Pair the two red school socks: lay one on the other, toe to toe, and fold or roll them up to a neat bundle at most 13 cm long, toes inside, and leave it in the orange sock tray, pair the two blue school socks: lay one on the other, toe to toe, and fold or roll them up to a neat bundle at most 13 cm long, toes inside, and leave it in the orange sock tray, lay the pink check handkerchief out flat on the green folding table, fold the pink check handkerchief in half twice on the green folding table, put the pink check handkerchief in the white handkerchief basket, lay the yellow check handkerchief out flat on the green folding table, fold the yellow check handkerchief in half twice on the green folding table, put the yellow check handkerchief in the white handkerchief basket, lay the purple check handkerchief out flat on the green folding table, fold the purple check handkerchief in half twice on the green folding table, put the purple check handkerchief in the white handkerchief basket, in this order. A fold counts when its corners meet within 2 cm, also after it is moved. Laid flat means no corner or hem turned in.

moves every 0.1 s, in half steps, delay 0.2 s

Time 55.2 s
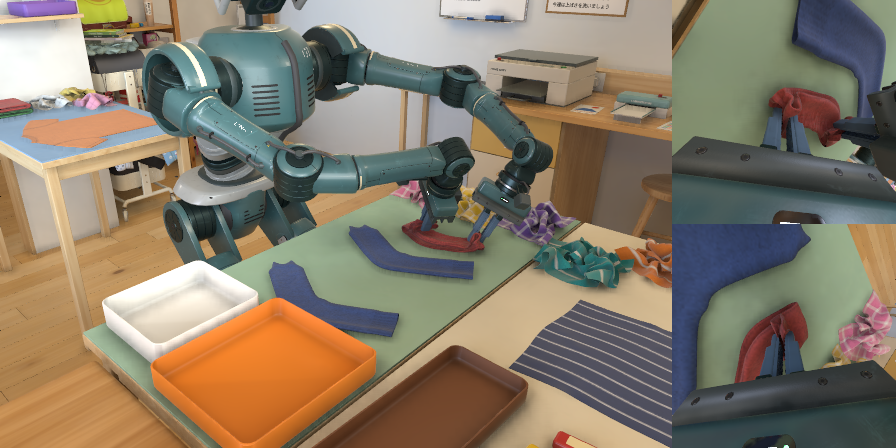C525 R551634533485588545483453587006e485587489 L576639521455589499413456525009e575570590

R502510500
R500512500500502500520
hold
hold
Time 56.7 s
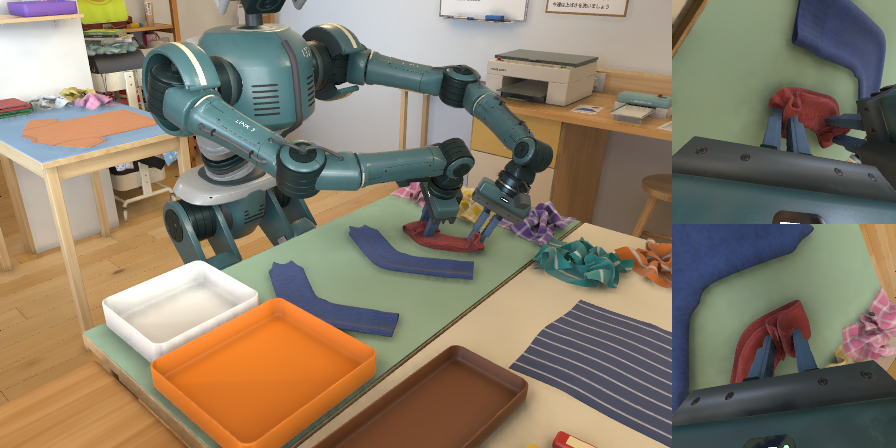C525 R552636534486589543483455588026e487586490 L576639521455589499413457525009e575570590

R504472491494504499503
R503460486492504500500
R500454484490506499506
R494454482487510501500
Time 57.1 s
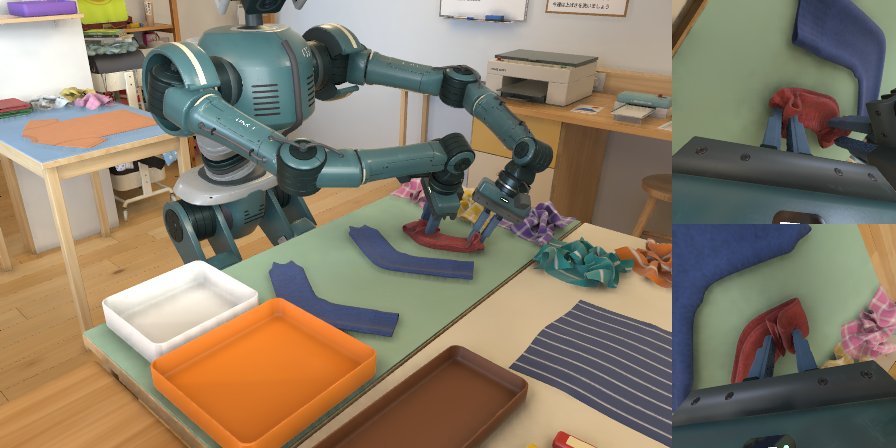C525 R552633533487590541484457589027e487584490 L576639521455589499413456525009e575570590

R484458482485514500504
R472460481484516500500
R463464476481518501504
R454468476481520501500
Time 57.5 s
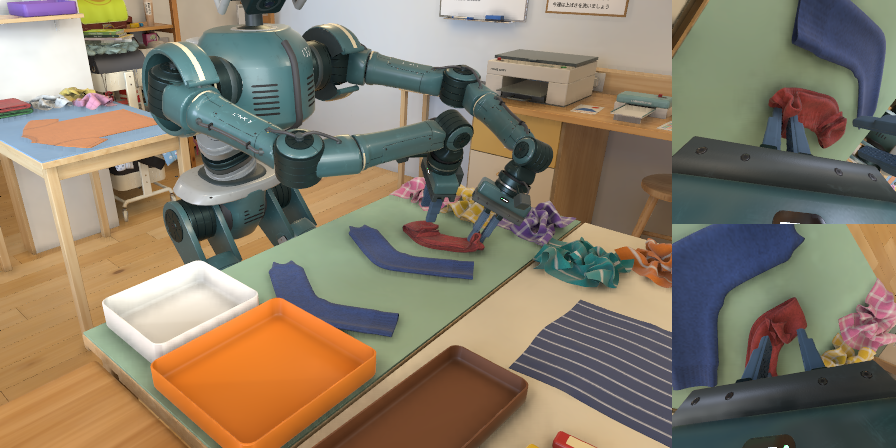C525 R551624530489593534489464593037e486579485 L576639521455589499413456525009e575570590

R449472475482522499504
R445478474483522502500
R445482474483520502505
R444484476485520500500
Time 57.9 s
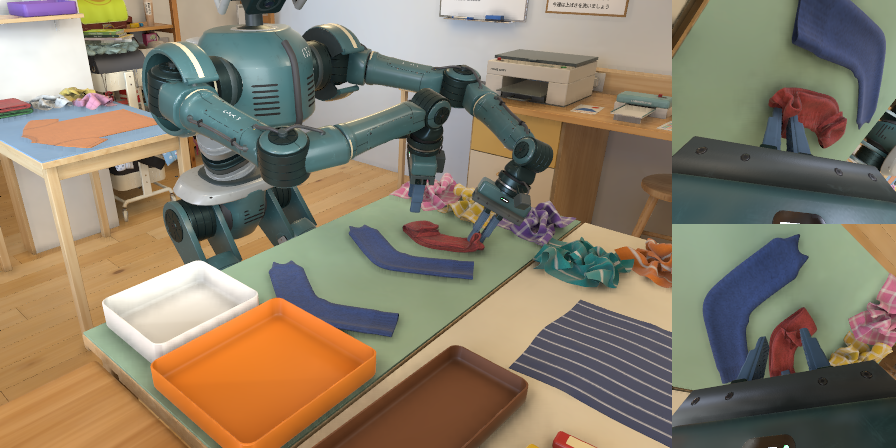C525 R541616524495598520505480598045e480575475 L576639521455589499413456525009e575570590

R442488477487522501505
R442490477488522499500
R442490477488522499503e463472466
R443492479490520499500e463472468
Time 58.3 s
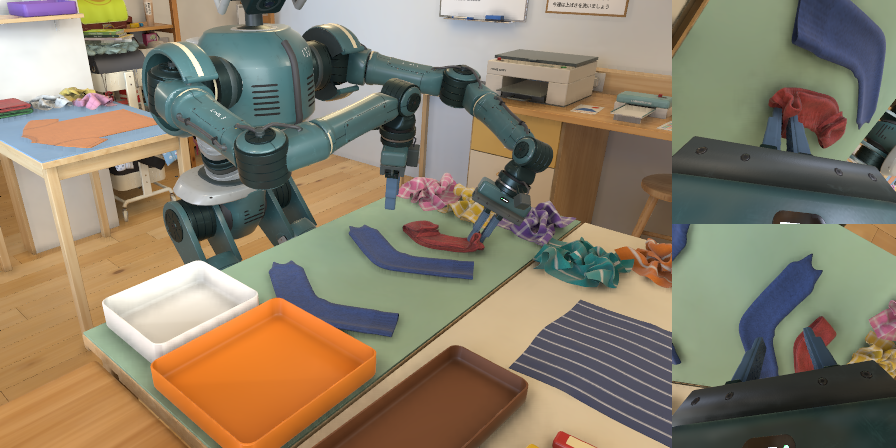C525 R531613519497599511519490598054e472573468 L576639521455589499413456525009e575570590

R449496483492516500500
R458500487494512500500
R469500490496510501500
R483498496
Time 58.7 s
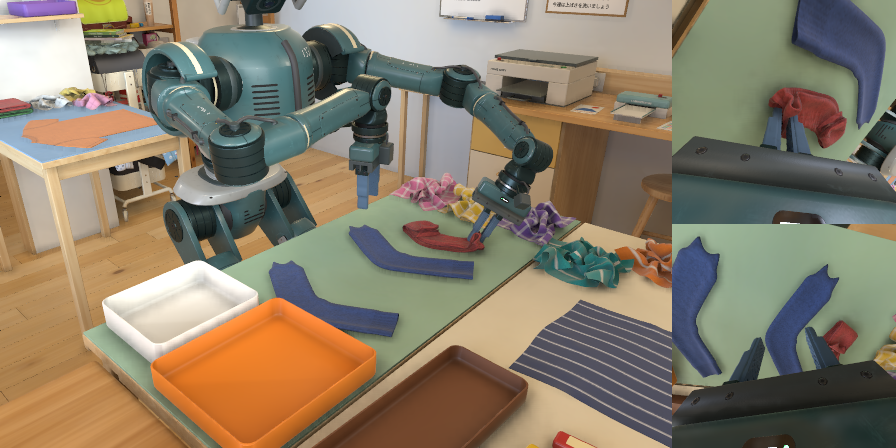C525 R517611514500600502535498594058e464569461 L576638521455589499413456525009e575570590

R494498499498502500503
R500500500
hold
hold
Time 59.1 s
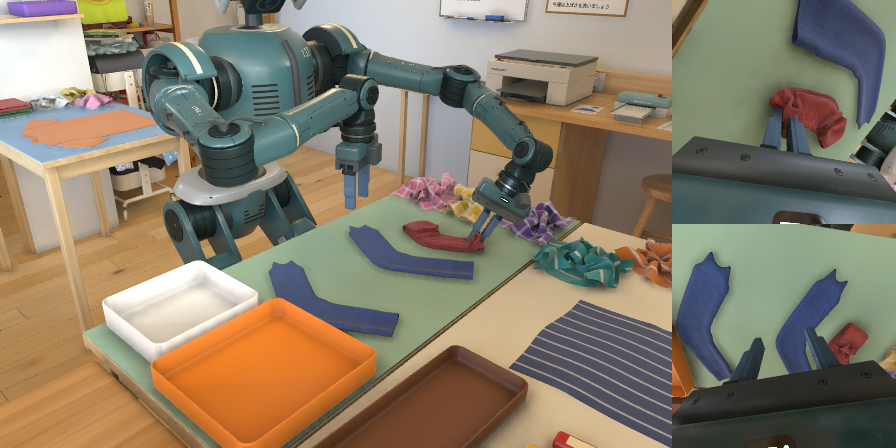C525 R513611513500600499540500592061e461569459 L576639521455589499413456525009e575570590

hold
hold
hold
R500500498
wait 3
L500496500499500498500
L498490500500502494500
L498486501500504492500
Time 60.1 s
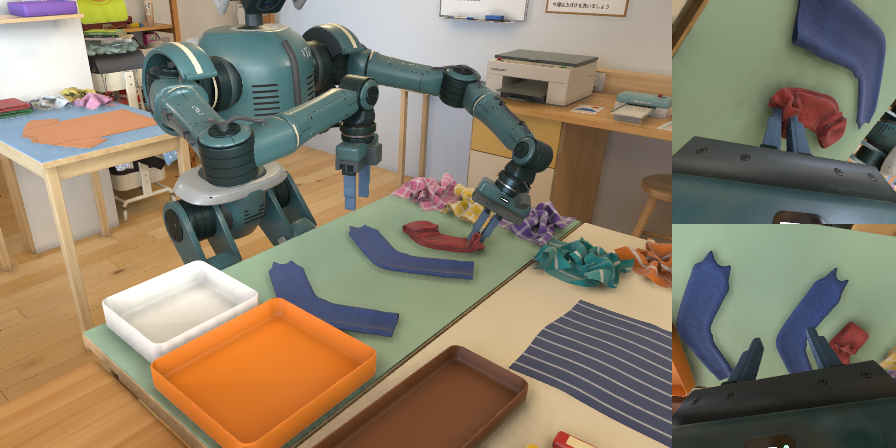C525 R513611513500600499540501592061e461569459 L576639521455589499413457525009e575570590

L496484501499504489500
L496482501499504487500
L493480502500504485500e505472514
L491480504498504483500e506468516
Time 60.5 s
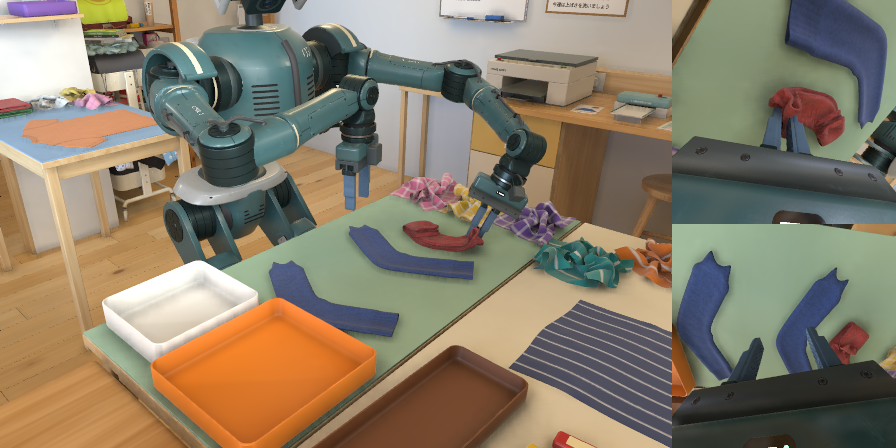C525 R513611513500600499540501592061e461569459 L575635521462592499411464527009e576568592

L491478504499506481500
R500500500 L489476503499510481500
L485476502498514483500
L480478505500516485500
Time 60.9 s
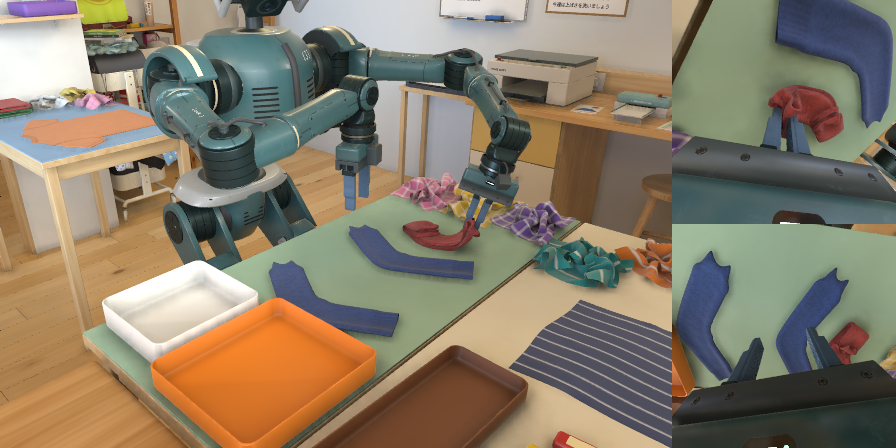C525 R513611513500600499540500592061e461569459 L574631522474597499408476531009e577562594

L480478505500518485500
L478478507498518485500
L475480508498518485500
L475484508497518487500
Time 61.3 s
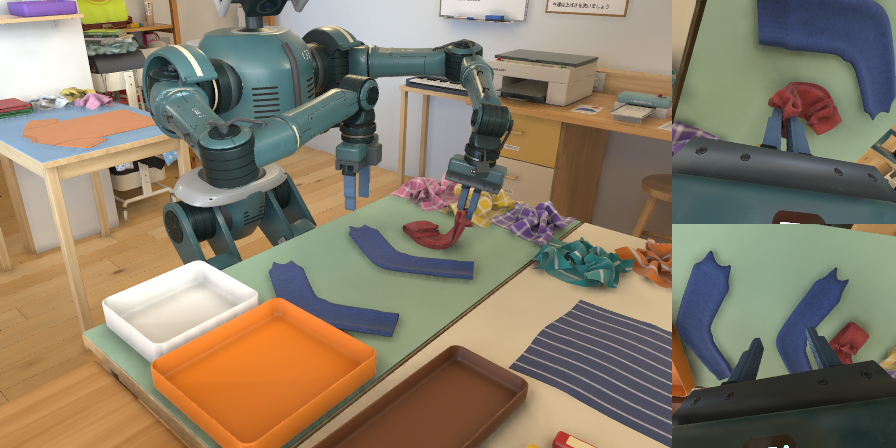C525 R513611513500600499540501592061e461569459 L570626523486599501410487543008e578557596

L477486509497518487500
L479492511497518487500
L480496514495518486500
L480500514490518489500
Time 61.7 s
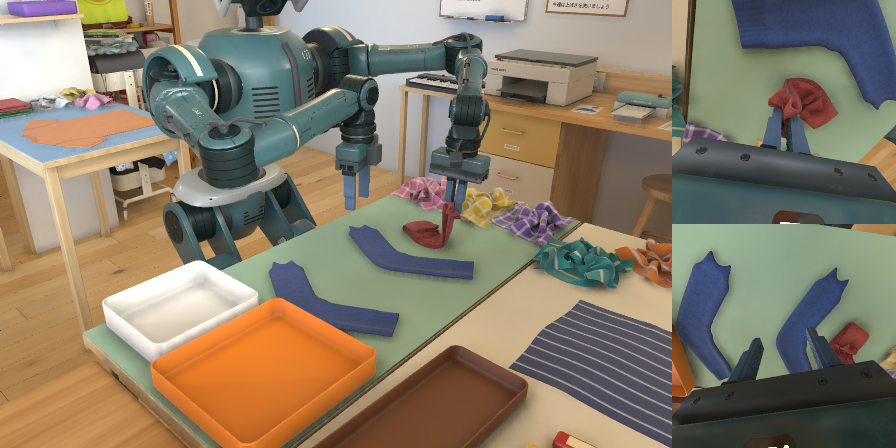C525 R513611513500600499540501592061e461569459 L565623524496600500415496553008e578553597

L482500514488516491500
L482502514488516491500
L482502514488516491500
L482502514486516490500
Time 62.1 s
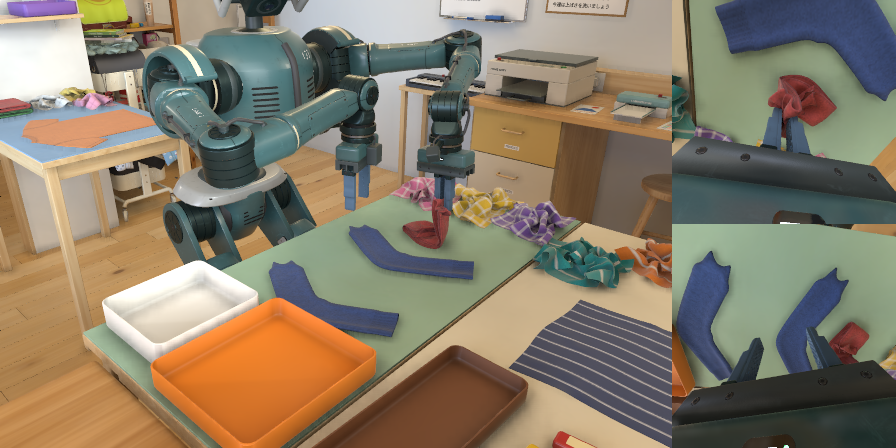C525 R513611513500600499540501592061e461569459 L560622528505600492424509564008e578552601

L482502514486516488500
L482504514488516491500
L484504515488516491500e500498523
L483506516486516488500
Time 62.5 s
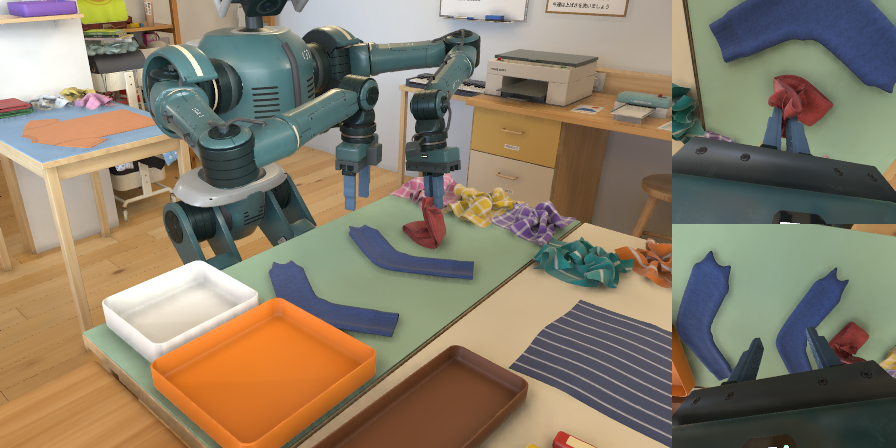C525 R513611513500600499540501592061e461569459 L556623531512598482434522572008e578552607

L483508518486516488500
L483512518486514488500
L487514519486512488500
L487518519488510489500
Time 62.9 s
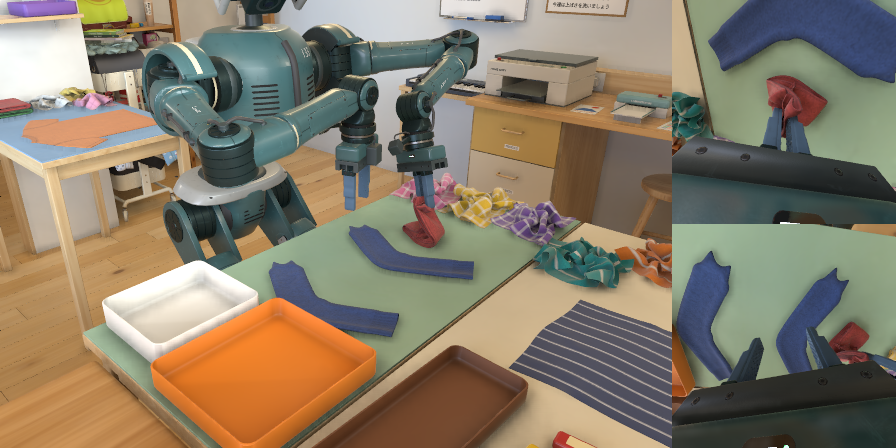C525 R513611513500600499540501592061e461569459 L553624534516595472443532576008e579553613

L489518518490508489500
L492518516492506492500
L494516515491506494500
L495514513493506494500
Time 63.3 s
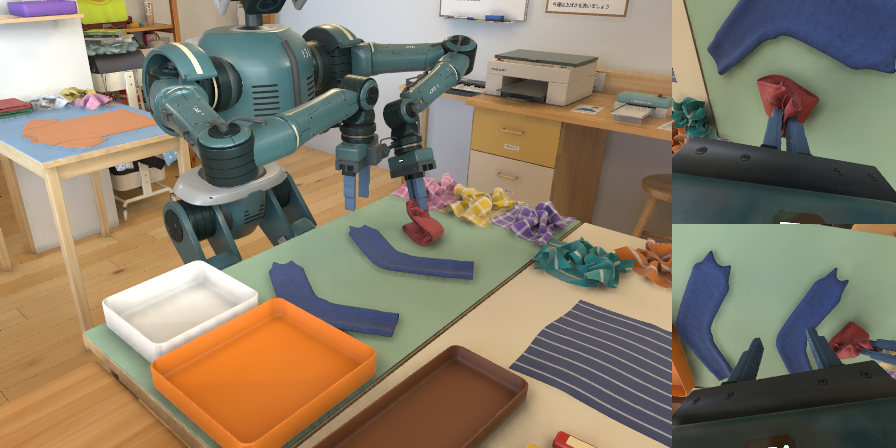C525 R513611513500600499540500592061e461569459 L550627538522590462452544576008e578557618

L496512509495506495500
L497506505
hold
hold
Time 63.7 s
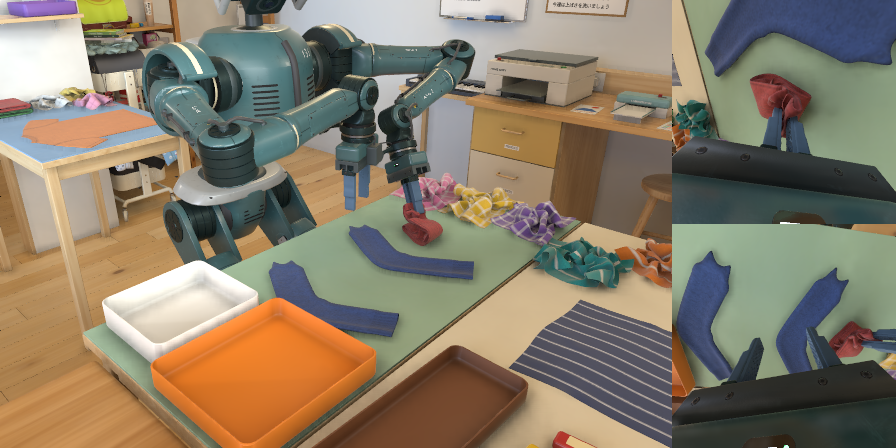C525 R513611513500600499540500592061e461569459 L549631540524587457458550576008e578560622

hold
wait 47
L499504504499500498500
L499508506497500497500
L498510510496500499500
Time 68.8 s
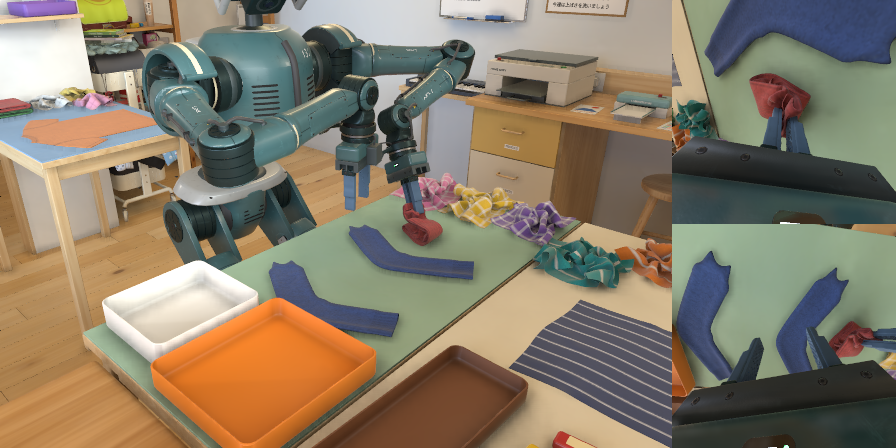C525 R513611513500600499540501592061e461569459 L549631541524587457458550576008e578560622

L496512509496500499500
L496516507497500497500
L499516506
L499514504
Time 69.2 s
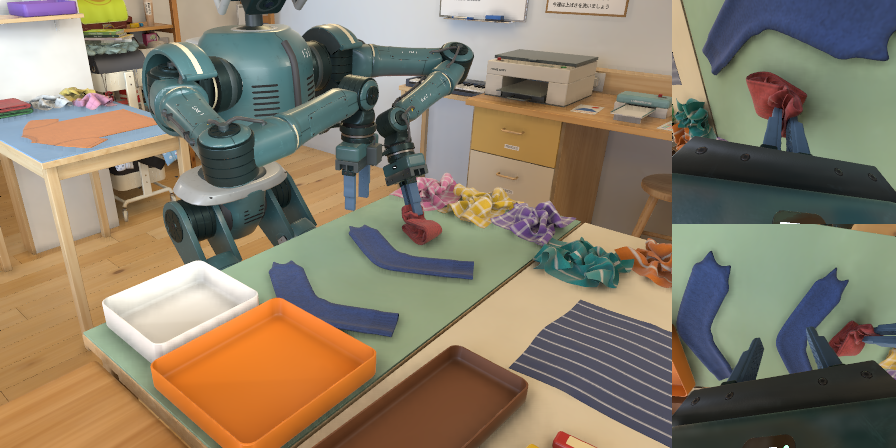C525 R513611513500600499540501592061e461569459 L548633542525585455459552575008e577562624

L500512502500500500520
L500506500
hold
hold
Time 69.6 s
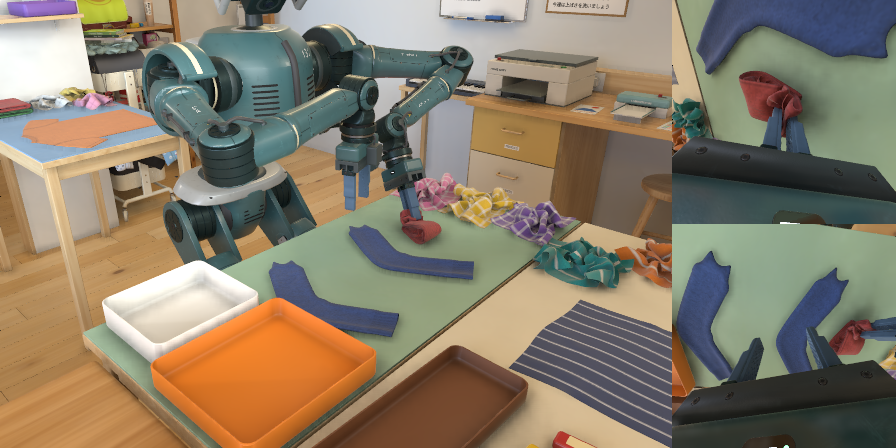C525 R513611513500600499540501592061e461569459 L548636543526585454459553574008e577565624

hold
hold
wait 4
L497486505503498503500
L493470513507498506504
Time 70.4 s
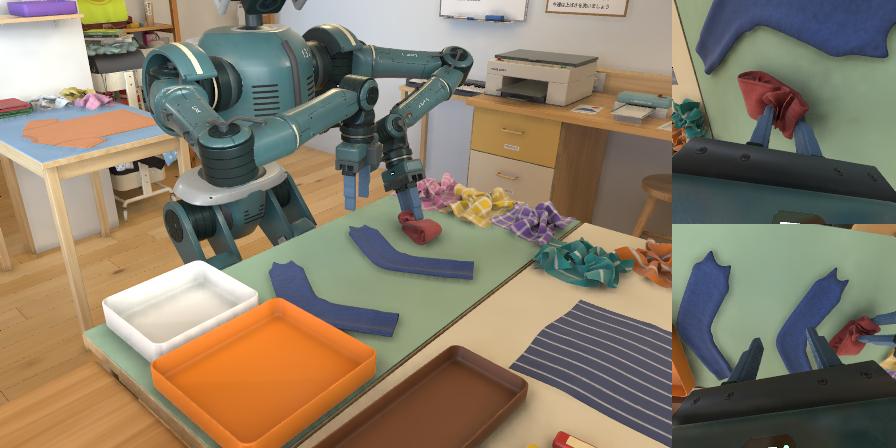C525 R513611513500600499540501592061e461569459 L548636543526585454459553574028e577565624

L492458515508496508500e499466506
L496454516512494509503
L506454518514488512500
L516458518515482514500
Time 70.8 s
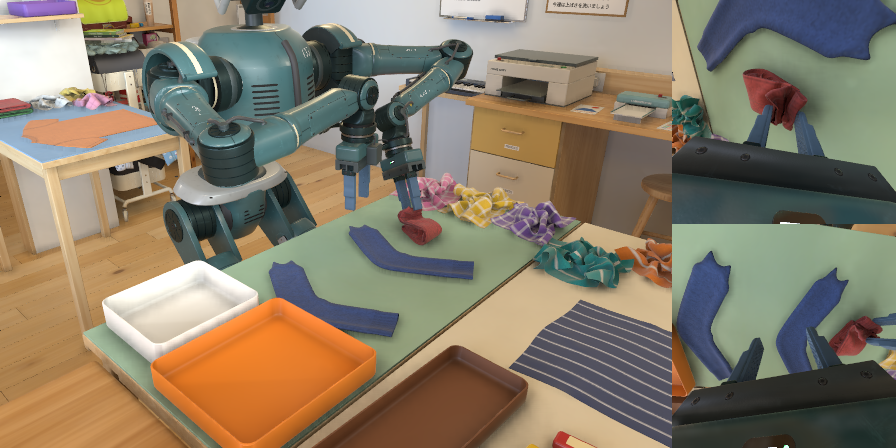C525 R513611513500600499540501592061e461569459 L547631545524588458456548576032e577560625

L526462519515478516500
L532468520513476516500
L537472524513476516500
L541474525513476516503
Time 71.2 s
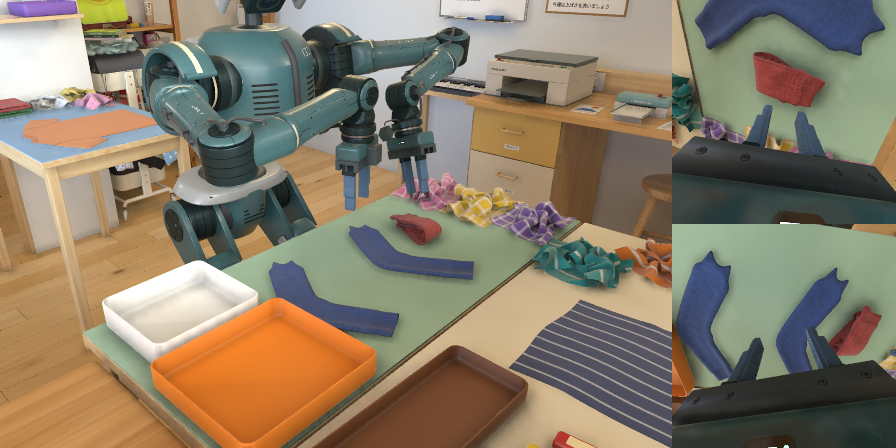C525 R513611512500600499540500592061e461569459 L551620550518594471440534573033e576553629

L544476523515474516500
L544480521513474516500
L544480515511474513500
L546482514512474509500
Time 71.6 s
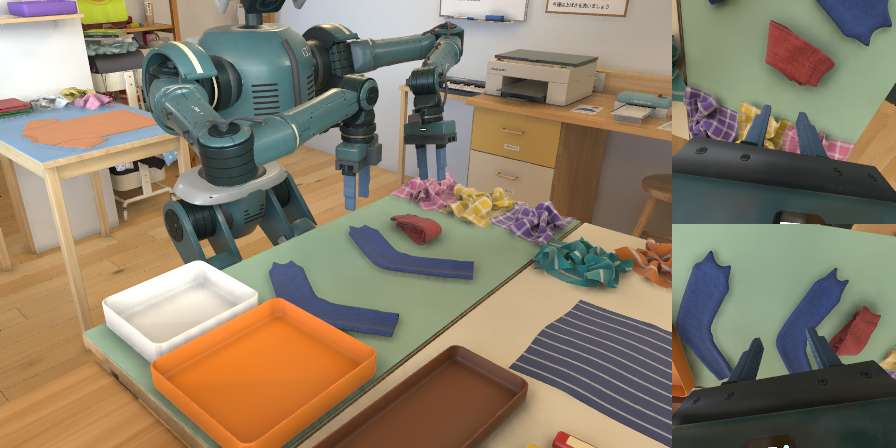C525 R513611513500600499540501592061e461569459 L559615555510598483424519562036e574551636

L551484509513474507500
L554486505511472507500e501486486
L551488503511474507500
L547490502509478506500
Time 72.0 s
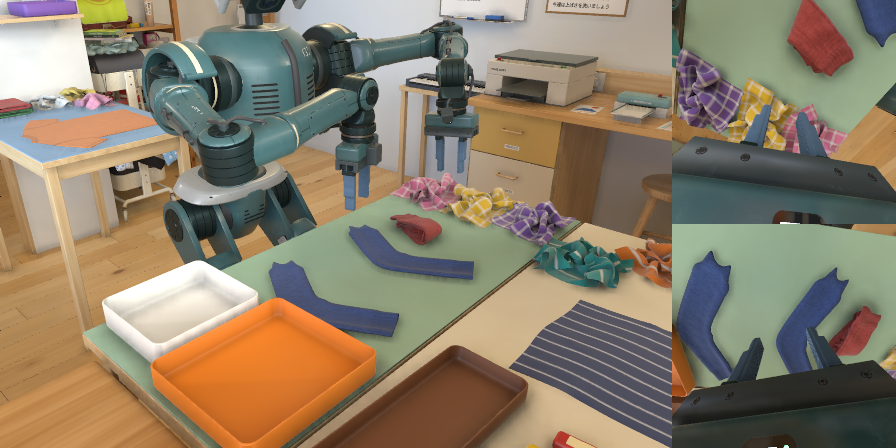C525 R513611512500600499540501592061e461569459 L570611558505600493412507547036e574550637

L537494501507482506500
L529498501505488503500
L516500500504494501500
hold
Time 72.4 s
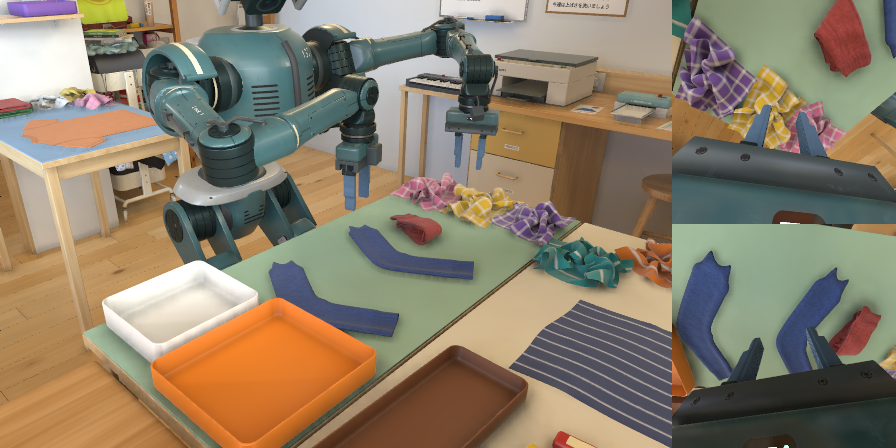C525 R513611513500600499540501592061e461569459 L579609559500600499405500533036e574548634

hold
hold
R508500502501504502500
R517500506503508505503
R526500511503510505500
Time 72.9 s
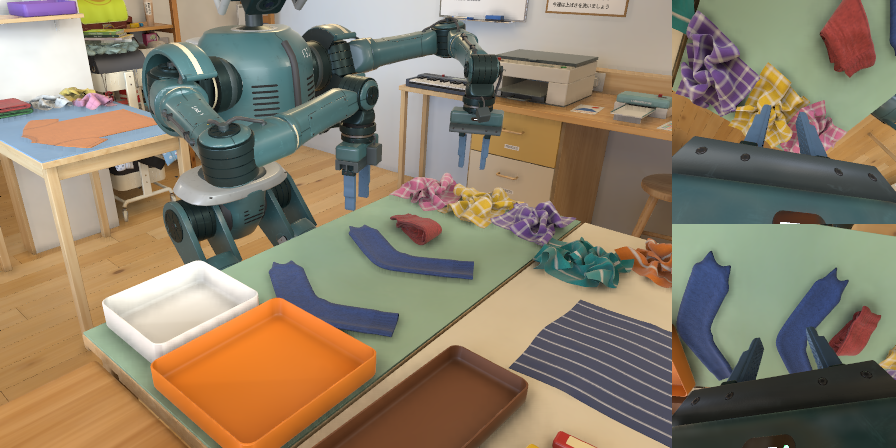C525 R513611513500600499540501592061e461569459 L580609559500600500405500531036e575548633

R531502514505512505504
R539502516507516506500
R543502517506518508504
R547504520506520508500
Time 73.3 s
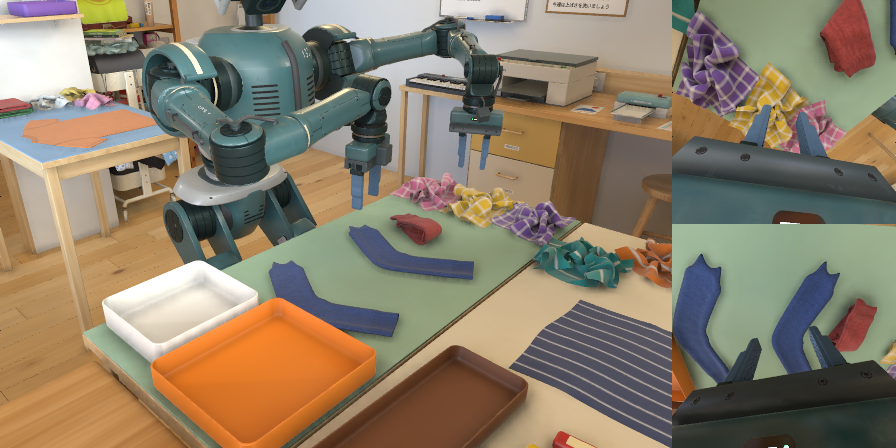C525 R517611514497600501545500589068e466569462 L580609559500600500405500531036e575548633

R546506522506522508504
R544506521506522508500
R542506521506520508504
R542508521508522508500
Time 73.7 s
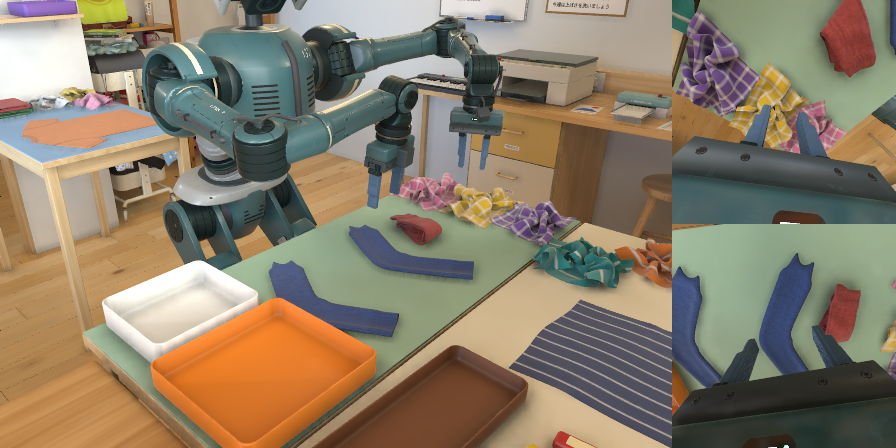C525 R527612519491599508559499581076e474570468 L580609559500600500405500531036e575548633

R540508520508522508504
R538510522506522508500
R535510523506520508504
R535512523508520508500
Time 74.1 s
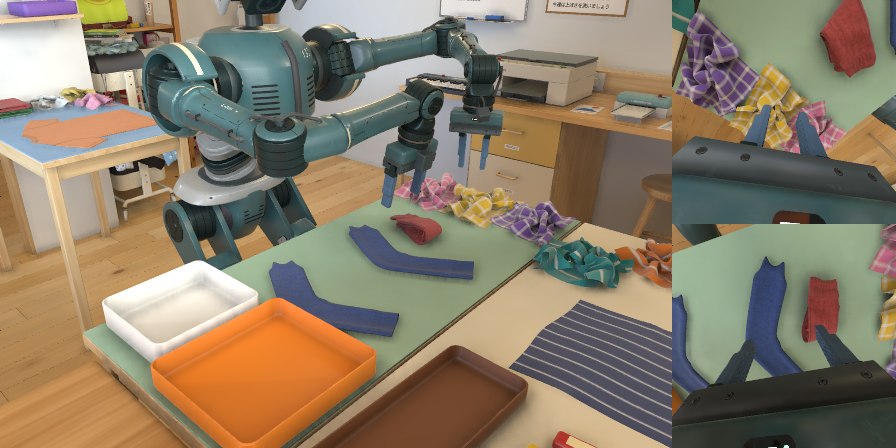C525 R537614524486598516572499570084e481571475 L580609558500600500405500531036e575548633

R534514521508520508500
R533526523508520508500
R532538527511516507500
R527548523513514505500
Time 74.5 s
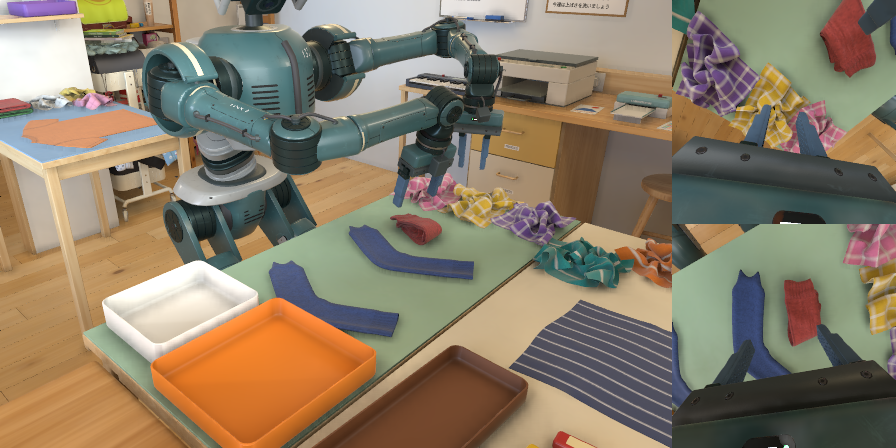C525 R543616528483596523580500560088e486572483 L580609559500600500405500531036e575548633

R520554519513514505503
R513554516507510504500
R503550513
R497542512
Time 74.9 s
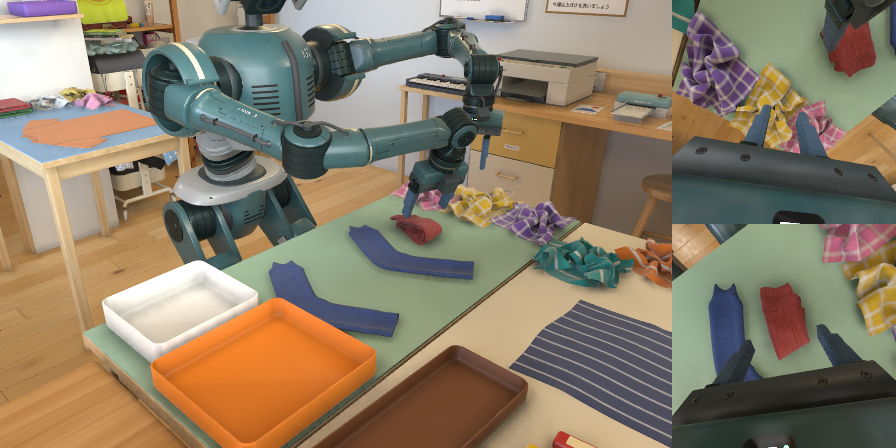C525 R550626534481592534588500548089e490578490 L580609558500600500405500531036e575548633

R493536511
R494532509
R494524507
R495512505
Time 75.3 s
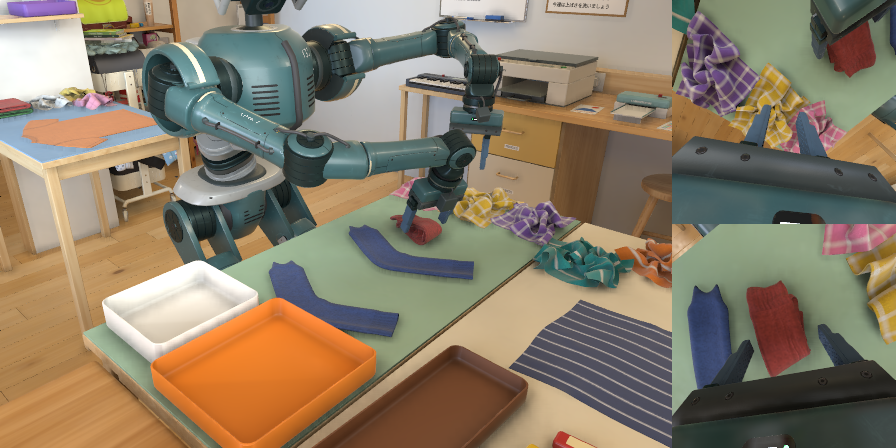C525 R550636537480591535588501547091e489582493 L580609558500600500405500531036e575548633

R498504501
hold
R500500500500500500492
hold
